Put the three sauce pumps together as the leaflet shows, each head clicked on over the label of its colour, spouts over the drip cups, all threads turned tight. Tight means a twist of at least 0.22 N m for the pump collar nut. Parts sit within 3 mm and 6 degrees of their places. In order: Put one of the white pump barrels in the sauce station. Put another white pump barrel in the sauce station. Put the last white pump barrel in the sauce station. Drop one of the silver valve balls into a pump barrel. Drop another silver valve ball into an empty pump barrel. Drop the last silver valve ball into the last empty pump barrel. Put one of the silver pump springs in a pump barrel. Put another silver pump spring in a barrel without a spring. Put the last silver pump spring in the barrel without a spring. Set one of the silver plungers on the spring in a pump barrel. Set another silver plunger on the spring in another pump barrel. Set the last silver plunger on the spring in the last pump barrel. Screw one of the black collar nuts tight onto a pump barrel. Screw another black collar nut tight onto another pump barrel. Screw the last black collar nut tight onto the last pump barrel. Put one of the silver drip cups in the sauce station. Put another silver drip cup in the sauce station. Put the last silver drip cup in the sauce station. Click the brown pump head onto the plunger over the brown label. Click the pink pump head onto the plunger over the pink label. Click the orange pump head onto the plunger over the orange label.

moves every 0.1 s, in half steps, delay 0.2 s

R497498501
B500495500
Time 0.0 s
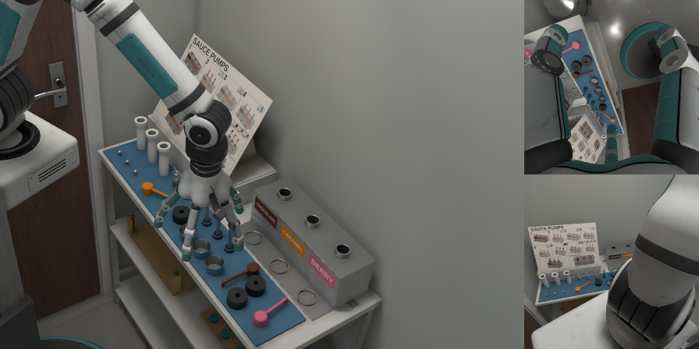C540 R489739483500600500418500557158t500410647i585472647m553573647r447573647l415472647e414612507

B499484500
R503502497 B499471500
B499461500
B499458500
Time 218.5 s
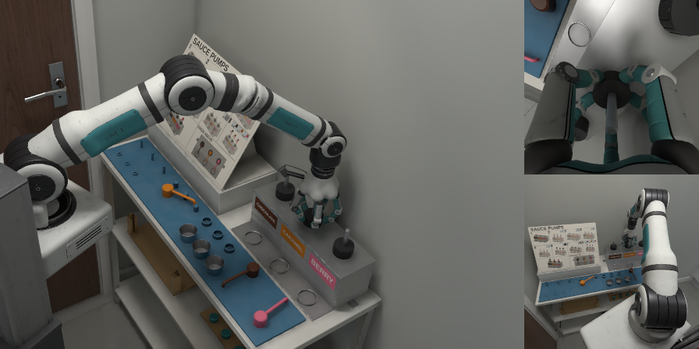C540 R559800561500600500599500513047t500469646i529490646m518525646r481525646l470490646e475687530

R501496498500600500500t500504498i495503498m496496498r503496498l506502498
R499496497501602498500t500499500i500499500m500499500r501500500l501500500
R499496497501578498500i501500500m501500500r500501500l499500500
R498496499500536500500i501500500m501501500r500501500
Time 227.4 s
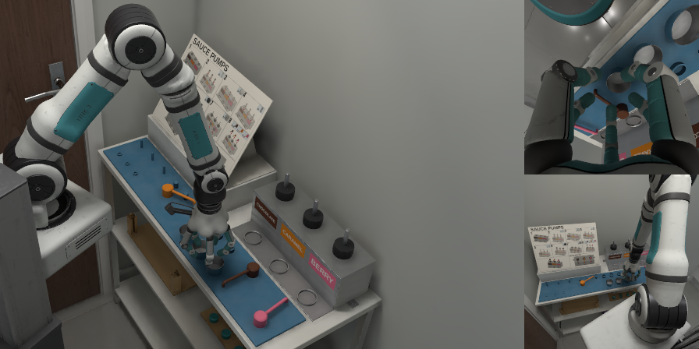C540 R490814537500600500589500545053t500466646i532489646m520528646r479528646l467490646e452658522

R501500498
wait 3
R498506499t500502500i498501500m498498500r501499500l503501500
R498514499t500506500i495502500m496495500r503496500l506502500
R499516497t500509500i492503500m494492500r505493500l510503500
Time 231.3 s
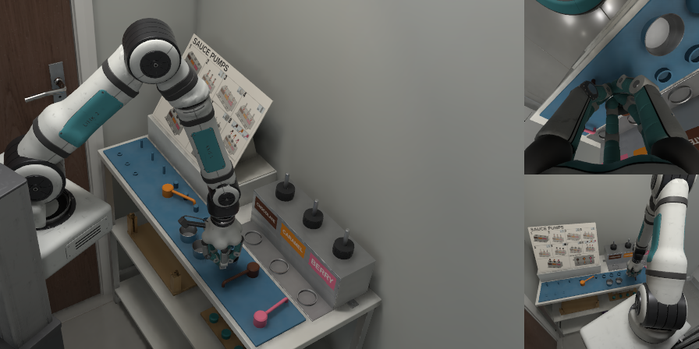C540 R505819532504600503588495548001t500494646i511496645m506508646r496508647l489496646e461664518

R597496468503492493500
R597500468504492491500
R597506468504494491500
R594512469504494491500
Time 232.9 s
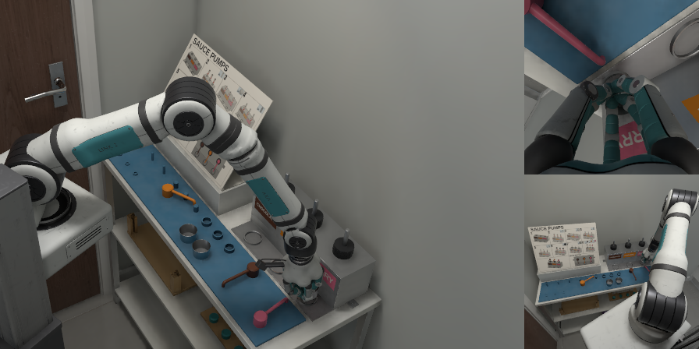C540 R553827518516598511580481557001t500494646i511496645m506508646r495508647l489496646e479686508

R498516499
R496512500
hold
Rt499514491i486508490m487482485
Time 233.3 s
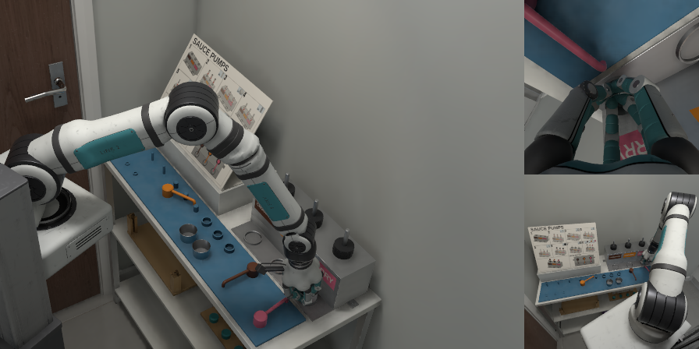C540 R553831518516598511580481557001t500494646i511495645m506508646r495508647l489496646e480689508

Rt499509495i492506495m491487490r510486488l516505490
Rt499509495
Rt499509495
Rt499509495
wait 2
Rt500505498i496503498m495493495r505492495l508503496
R496500500t500500499i499500500m500499500r500499500l501500500
Rt500499500i501500500m500501500r500501500l499500500
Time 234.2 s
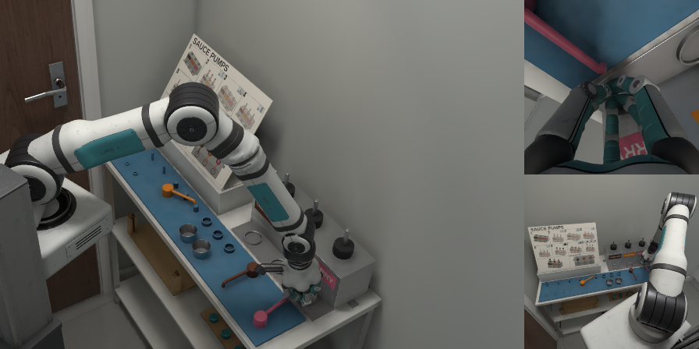C540 R553831518516598511580481557002t500493646i512495645m506508646r495508647l489496646e480689508

hold
R498500499t500499499i501500499m501500499r500500499l500500499
R498498499t500501499i499501499m500499499r501499499l502501499
R498488499t500498500i502500500m502501500r499501499l498499500
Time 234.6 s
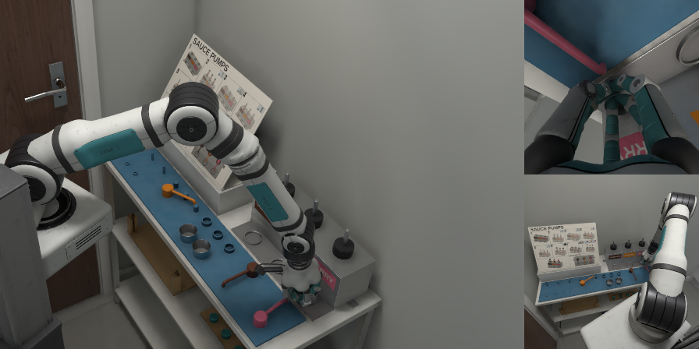C540 R553831518516598511580481557006t500492647i514495646m507510647r494510648l487495647e480689508

R496474500t500497500m501501500l499500499
R493462501t500492500i506499500m503504500r496504499l496499499
R485456505499500502500t500490500i510498500m505506500r495506499l493498499
R466456514498500504500i509498501r494506499l493498500
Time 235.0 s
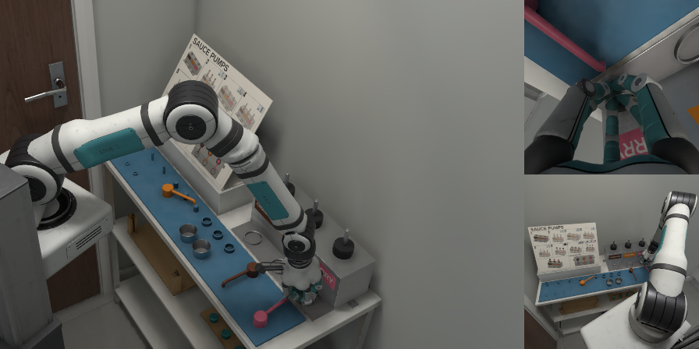C540 R552827518516598511580481557011t500488646i516494646m508512646r493512647l485495646e478685508

R447462524497500503500i505498501m503504501r496504500l496499501
R429470532496500505500i501499501m501501500r498501500
R416476537498500506500i499500500l501501500
R411480539498500506500i498501500
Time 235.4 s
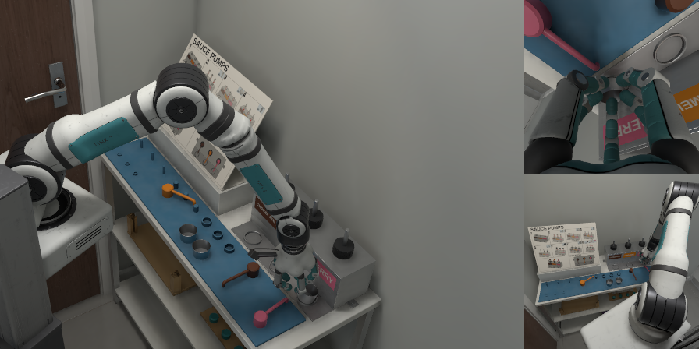C540 R541819523513599509580484557025t500480646i524492646m513517647r488517646l479493647e472675511

R406484540495500507500i497501500
R406488540495500507500
R408490540497500507500i497501500
R408492540497500507500
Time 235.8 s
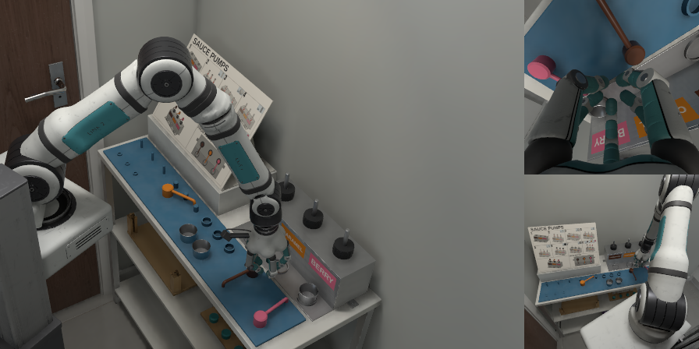C540 R521815532509599506581489558025t500480646i521493646m512517646r488517646l480494646e463666517

R408494540495500507500
R406494540495500507500
R408494540498500506500
R411496539498500506500
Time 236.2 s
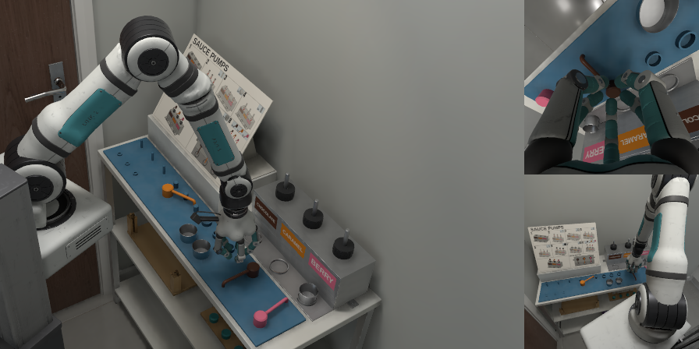C540 R501814541505600502581495558025t500480646i519494646m512517646r488517646l480494646e455661523

R419498534498500506500
R437498526498500506500
R456500517
R477500508
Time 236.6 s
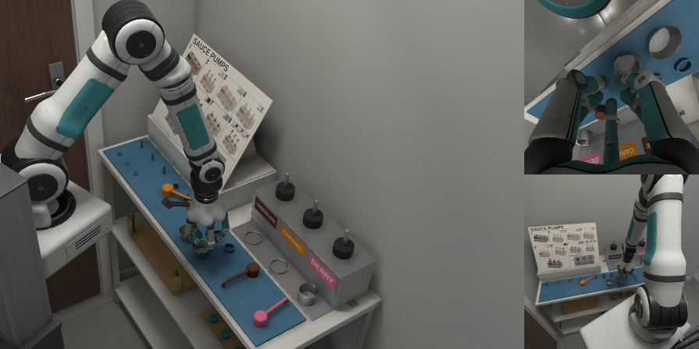C540 R485814548502600500582498558025t500480646i519494646m512517646r488517646l480494646e448657529

hold
hold
R501498498
hold
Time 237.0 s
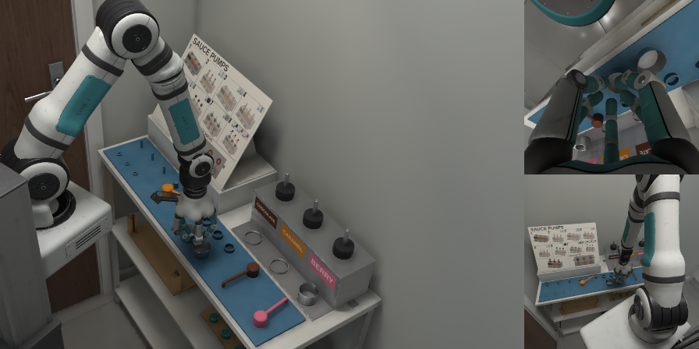C540 R481814550500600500581500558025t500480646i519494646m512517646r488517646l480494646e447657530

hold
R501498498
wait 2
R501518498
R501536498
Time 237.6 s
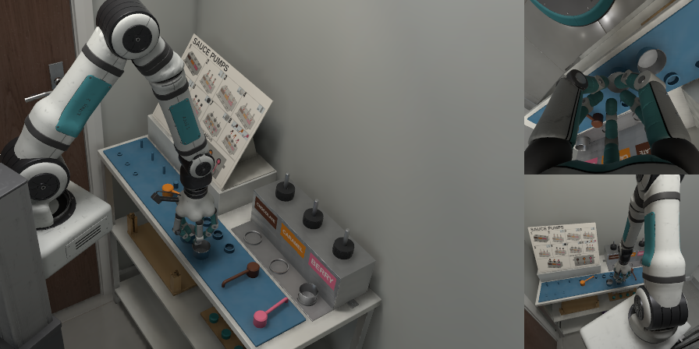C540 R481814550500600500581499558025t500480646i519494646m512517646r488517646l480494646e447657530

R499542497
R499538497
R498532499500500500500
R498524499
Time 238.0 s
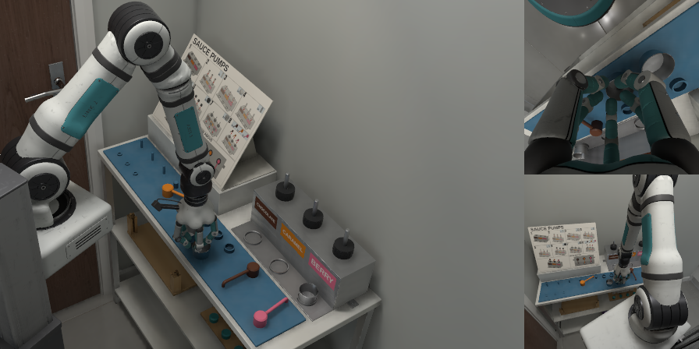C540 R481823550500600500582500558025t500480646i519494646m512517646r488517646l480494646e453663534

R499520497
R499518497t500501500i499501500m499500500r501499500l501500500
R498512499t500504500i496502500m497497500r503497500l504501500
R498506499
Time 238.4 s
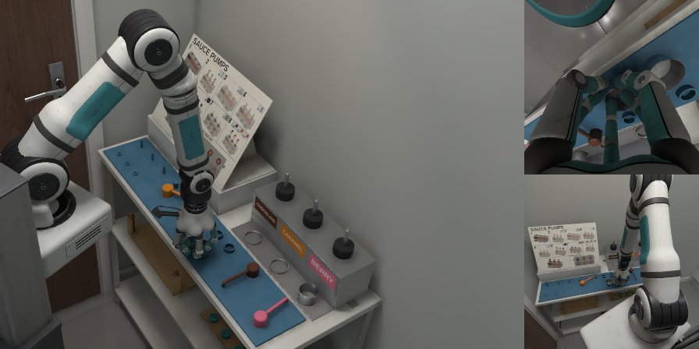C540 R481828550500600500581500558023t500481646i519494646m511517646r490516646l480494646e457667536

Rt500504500i496501500m499497501r501496501l505501500
R499502497t500504500i495501500m499496500r501496500l505502500
R499502497t500504500i495501500m498496500r502496500l505502500
R499502497t500504500i495502500m498496500r502495500l505502500
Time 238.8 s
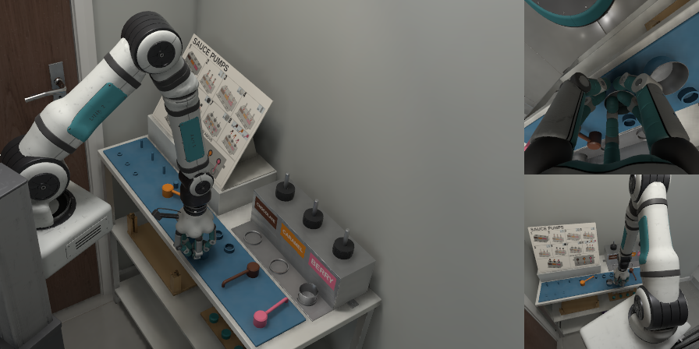C540 R481829550500600500581500558015t500485646i515495647m509514646r492513647l485495647e457668536

R501502498t500504500i500500499m498496500r502496500l505502499
R500504500t500504500i500500499m498496500r502495500l500500499
Rt500505500m497495499r503494499
Rt500505500m497495500r503494501
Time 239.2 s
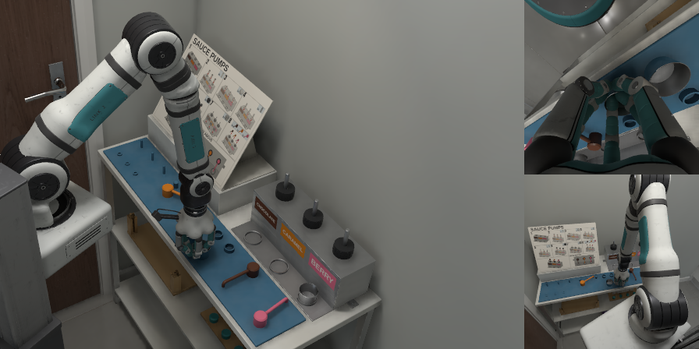C540 R481829550500600500581500558008t500489647i513495647m507511647r494510647l488496647e458668536

Rt500506500i500501500m496494501r504493501
R499500497t500505499m495493501
R499496497t500507496i492503496m493490493r508489491l509503496
R503476497t500512491i483506490m488483484r513481482l517506490
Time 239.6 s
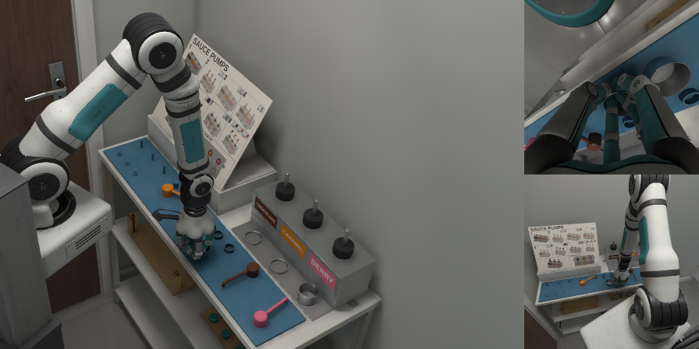C540 R481829550500600500581500558004t500492648i514495647m507509651r494509652l486495647e458668536

R510456496501500498500t500518487i477508484m484478477r517477476l523508484
R531454493503500497500t500516488i480508486m485480479r516478479l520508486
R555460492504500495500t500515490i485509489m486480482r515478481l514509489
R580470489505500493500t500514491i483508488l514509490
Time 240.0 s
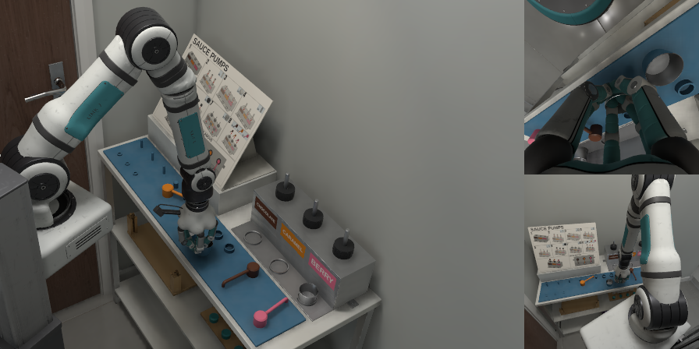C540 R485822549502600501582498558001t500495646i509495644m506508648r495508648l492495644e454663532

R596478487506500491500
R601486485506500491500
R603494486506500491500l513510490
R601504485506500491500
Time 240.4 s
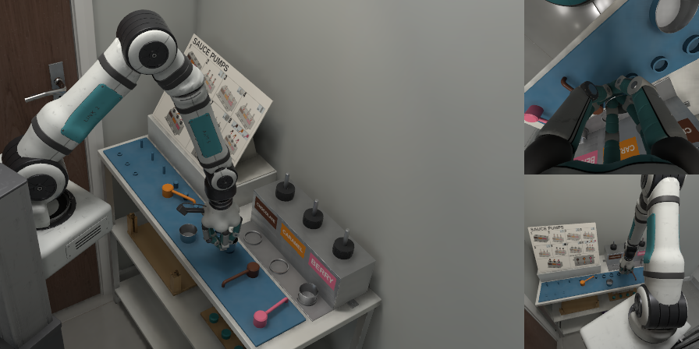C540 R508817546508600506581490558001t500495645i509495644m506508648r496508648l492495644e458664526

R599510484506500491500
R590520487504500491500l512511490
R575528490503500493500
R549532492505500493500l512512490
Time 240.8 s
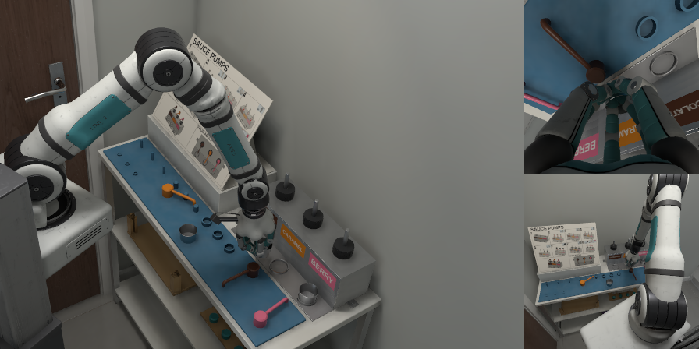C540 R529821544513599509580484557001t500495645i509495644m506509648r496508648l492496644e467672523

R526530495
R510518497
Rt501513491m486479482l511513490
hold
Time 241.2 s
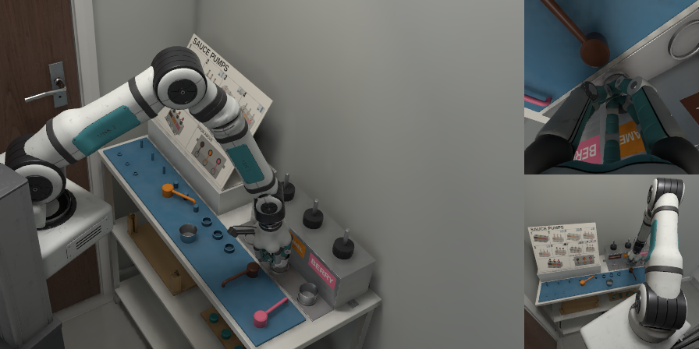C540 R535827543515598511580482557001t500495645i509495645m506509648r496509648l492496644e472679522

hold
R498498499501500498500t501513492l511514491
hold
R498502499t501512492m486478482r514477481l510515490
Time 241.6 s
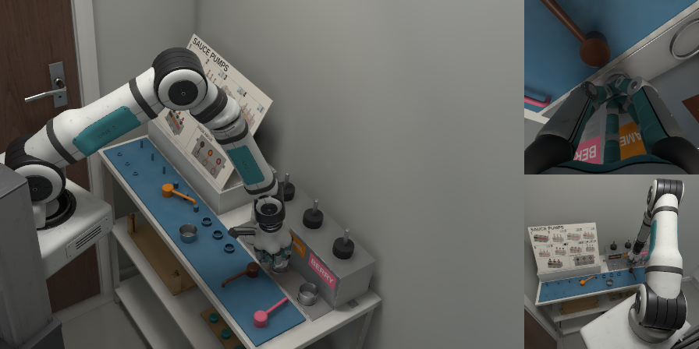C540 R535827543515598511580481557001t500495645i509495644m506509648r496509648l492496644e472679522

R497512501
R497518501t501512491
R498518499t501512492l510515490
R498512499t501512492l509516490
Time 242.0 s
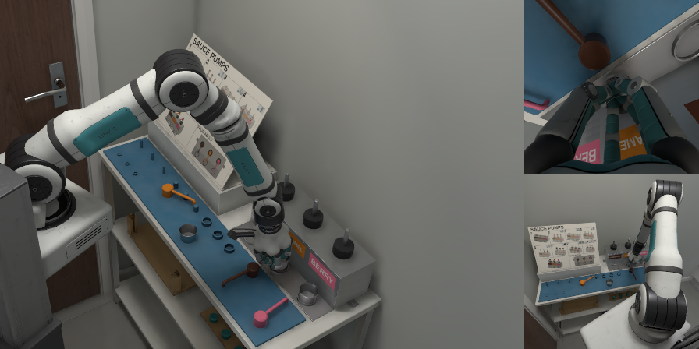C540 R535830543516598511580481557001t500495645i509495644m507509648r496509648l492497644e473681523

Rt501512492
R498498499t502512492r514476481
Rt502512493
Rt502512493l509517491
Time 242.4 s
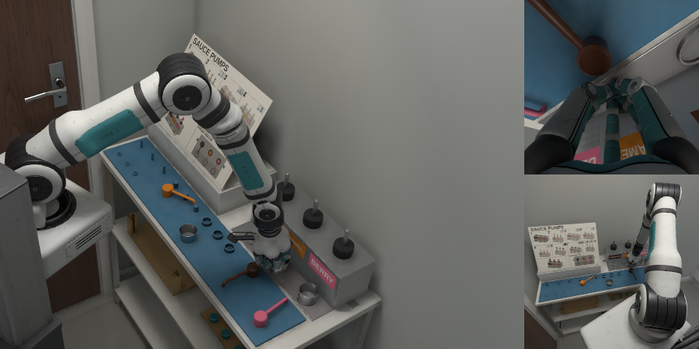C540 R535831543516598511580481557001t500495645i508495644m506509648r496509648l492497644e474682523

Rt502512493
Rt502512492
Rt502512492l508518490
Rt502512492
Rt502512492
Rt502512492
Rt500513491
Rt500510493i487506491m490482487r511481486l508509493
R496498500t500503498i495502497m496494496r504493496l502505498
Rt500499500i501500500m500501500r499500500l499500500
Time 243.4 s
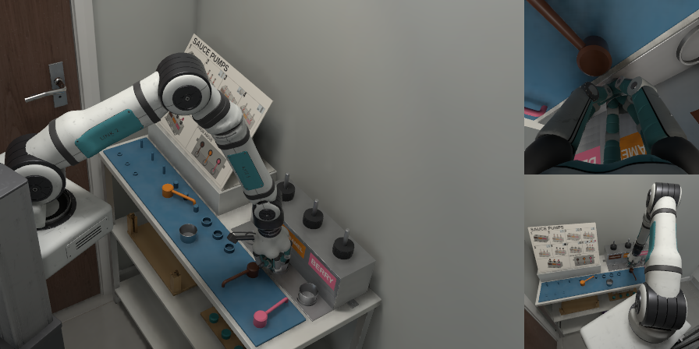C540 R535831543516598511580481557001t500496645i509495644m507509648r496509648l491497644e474682523

R498500499r500501500
Rt500499500i500500499m500500499r500500499l499500500
Rt500497500i501500500m501500499r499501499l498500500
R498496499t500496500i501501500m500499498r498500498l498500500
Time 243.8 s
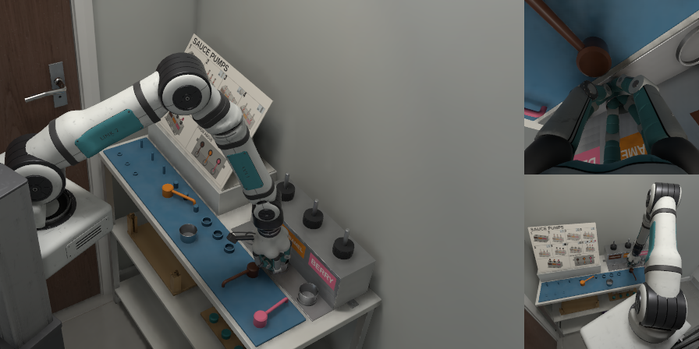C540 R534831543516598511580481557006t500493646i513494646m508512649r495512649l489496645e474682523

R498486499t500493500i505500500m501501498r497501498l494499500
R496476498t500496501i503501501m500499499r498499499l497499501
R493462501499500502500t500494501i505499500m502502499r497502499l494499501
R486456503t500493501i507498501m503504500r496505500l492498501
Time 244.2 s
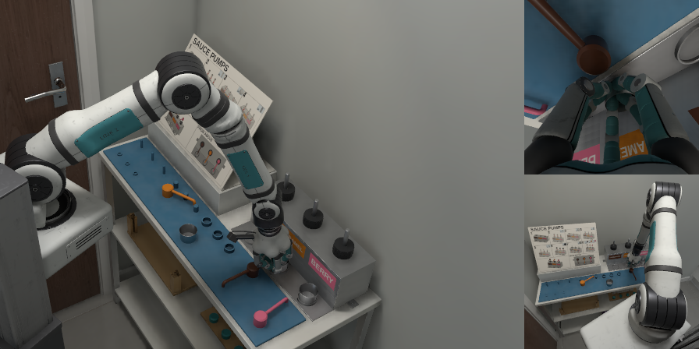C540 R534828543515598511580481557012t500487646i517494646m508512647r492512647l484495646e473680523

R468456509497500501500t500493500i506498500m504505500
R446462517496500505500i504499500m503504500r497504500l497499500
R427468525495500507500i501500500
R413476527495500507500i499501500l502500500
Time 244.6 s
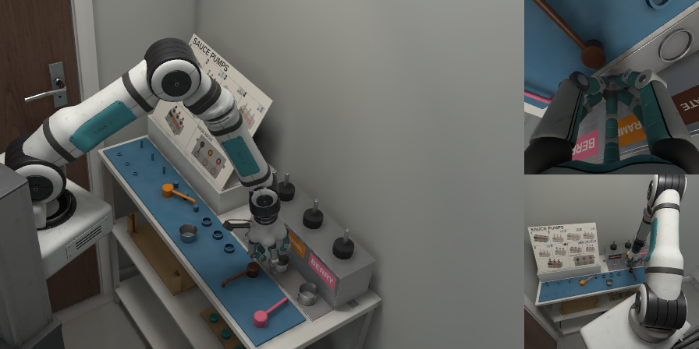C540 R528820545514599510580483557023t500481647i522493647m512516647r489516647l477493646e467672524

R406482531495500507500i498501500l503500500
R405484533495500507500i497501500
R406488531497500507500
R404490530497500507500i499500500
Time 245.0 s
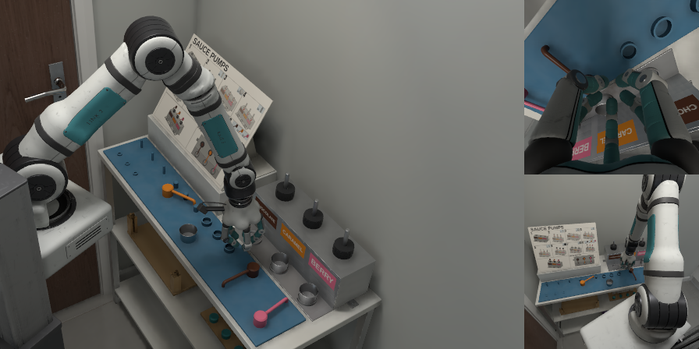C540 R505815553509599505581490558025t500480646i520494647m512517646r488517647l480493646e457664529

R404492530495500507500
R406494531495500507500
R408496530497500507500
R416498526497500507500
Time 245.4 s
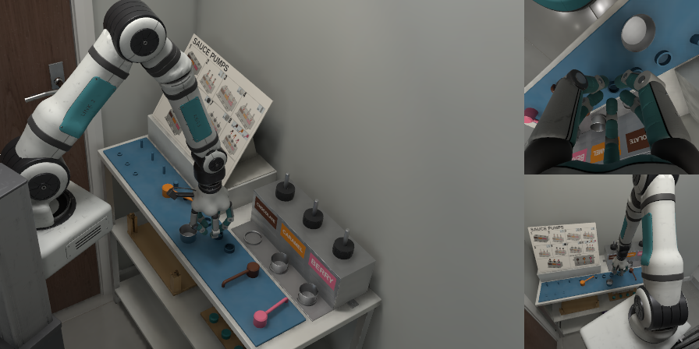C540 R486814559505600502581495558025t500480646i520494647m512517646r488517647l481493646e447659534

R434498519497500507500
R456498512
R478498506
hold
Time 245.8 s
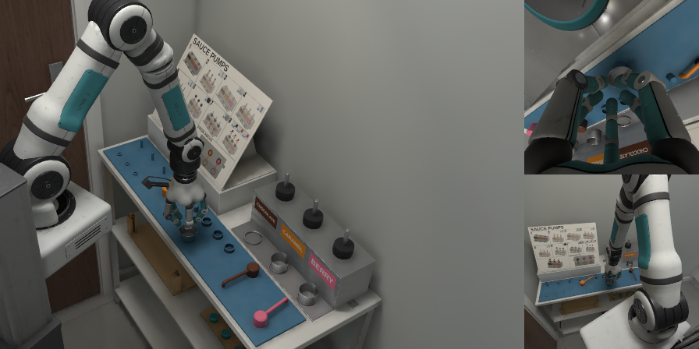C540 R471814564501600500582500558025t500480646i520494647m512517646r488517647l481493646e441657538

hold
hold
hold
hold
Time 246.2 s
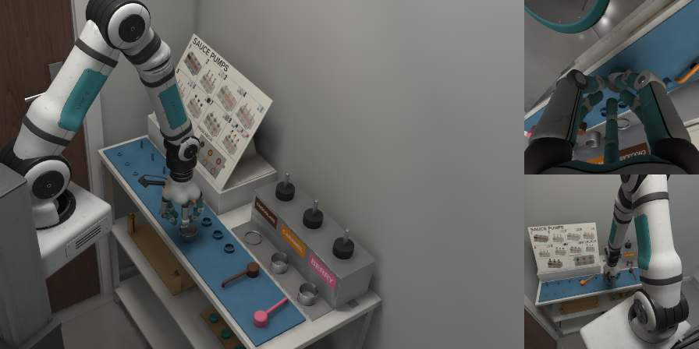C540 R471814564500600500582500558025t500480646i520494647m512517646r488517647l481493646e441657538

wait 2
R500518496
R500536496
R501542498
R500538500
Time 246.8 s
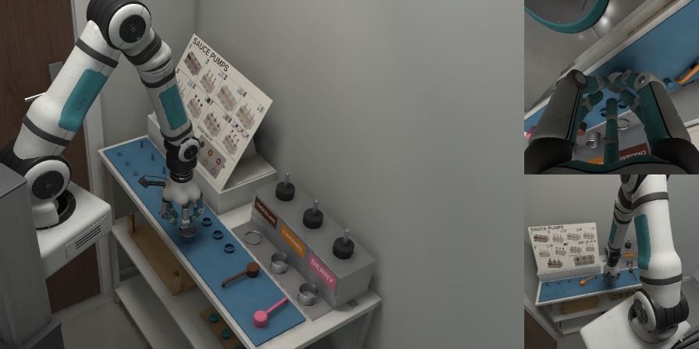C540 R471817564500600500581500558025t500480646i520494647m512517646r488517647l481493646e444660541

R499532497
R499524497
R499520497
R498518499t500501500i498501500m499499500r501498500l501501500
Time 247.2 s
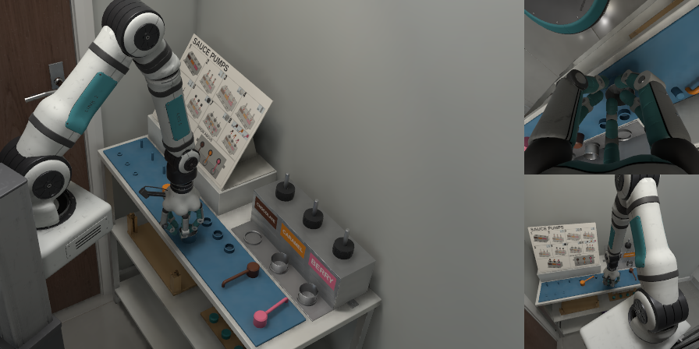C540 R471825564500600500582500558025t500480646i520494647m512517646r488517647l481493646e448665544

R499512497t500505500i495502500m497496500r503496500l504502500
R499506497r502496500
Rt500505500i495502500m498496500r502496500l505502500
R499502497t500505500i495502500m498496500r502495500l505502500
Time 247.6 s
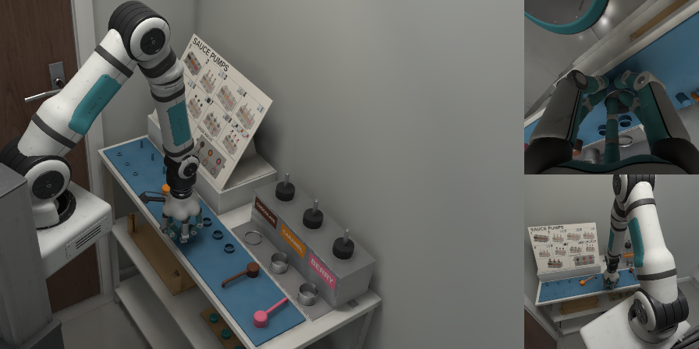C540 R471828564500600500581500558019t500482647i517495647m510515646r491515646l482494647e450668546

R501502498t500505500i495502500m498496500l505501500
R501502498t500505500i496501500m498496500r502495500l505502500
R498502499t500505500i500500499m497495500r503495500l500500499
R498502499t500505500i500500499m497495500r503495500
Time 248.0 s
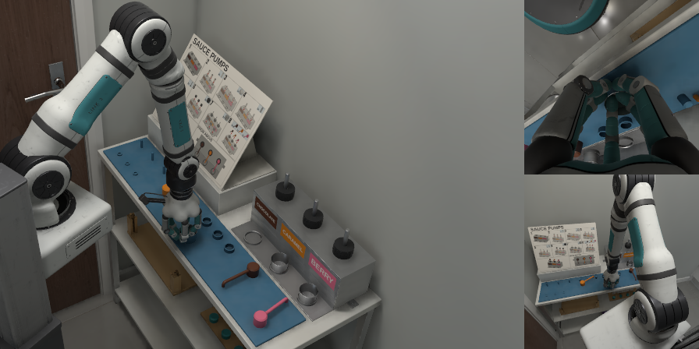C540 R471829564500600500581500558010t500488647i513496648m508511647r493511647l487495647e450668546

R501502498t500506499m497494499r504493501l500500499
Rt500506499m495492501r505492500
Rt500505497i492503496m494492495r506491494l507503497
Rt500511493i484506490m489485487r511484485l515505491
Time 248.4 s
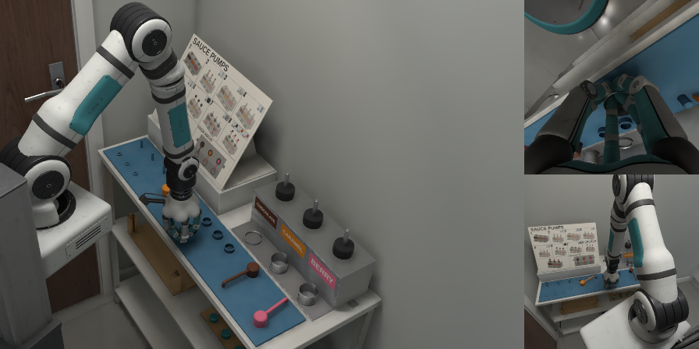C540 R471829564500600500582500558005t500492648i514495647m507509649r494509650l486495647e451668546

R499498497t500516488i477508484m484479477r516478477l522508485
R503478499m485479480l522508485
R509460499501500498500i483509488l515510489
R530460501503500497500i484509489m487480483r515479481
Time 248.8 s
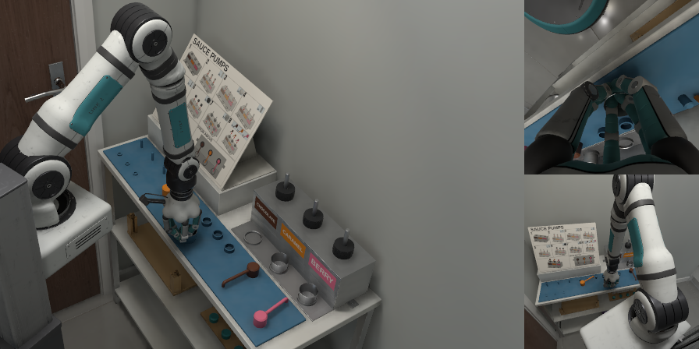C540 R471828564500600500581500558001t500494645i509495645m505508647r495508648l492495644e450667545

R551470501504500495500
R578484506506500491500
R594496508506500490500
R600506508506500490500t500513492i484509489r515478481l513510490
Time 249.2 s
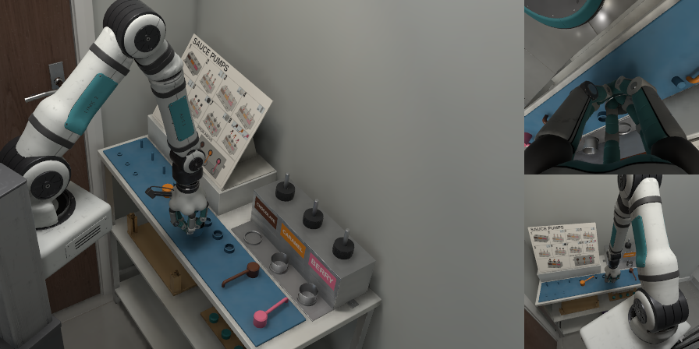C540 R480821565504600503581495558001t500495645i509495645m505509648r495509648l492495644e450664541

R602510509506500490500
R598514507506500490500
R590516506506500490500i485510489l513511490
R569514504506500491500
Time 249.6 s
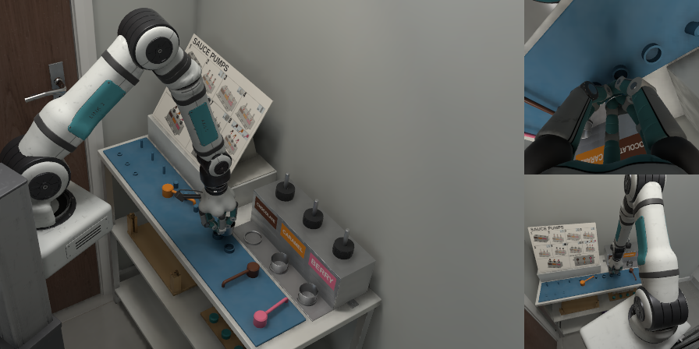C540 R505824567511599508581486557001t500495645i509496645m505509648r495509648l492496644e459671539

R546510504504500495500
R523504501t500512492i485511489m487479483r515477480l512512490
R506500500501500498500
R498498499
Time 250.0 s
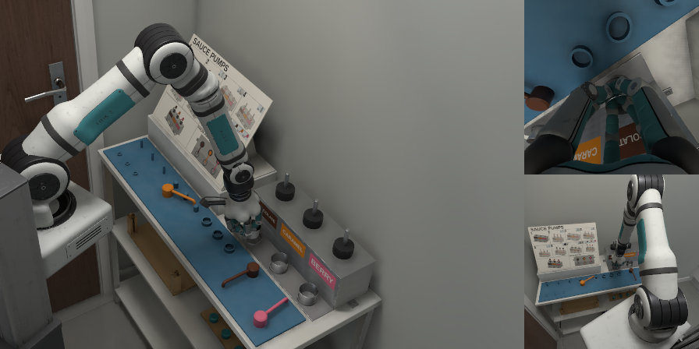C540 R516826569515598511580482557001t500495645i509496645m505509648r495509648l492496644e464676538

R496498498501500498500
hold
Ri485512488m488478483r515476479l511513490
hold
